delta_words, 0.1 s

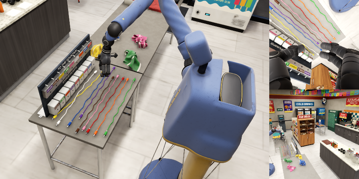R -135 1169 1320, -15 99 -5, 33 1 -95, 45, tips 0 -40 167, 15 27 160, -15 27 160. Base. Camera 1547, 5 71 71, 100 -8 0

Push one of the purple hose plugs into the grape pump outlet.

R left 18 down 31 near 11 ccw 6 close 13t500510492i500496500m500496500
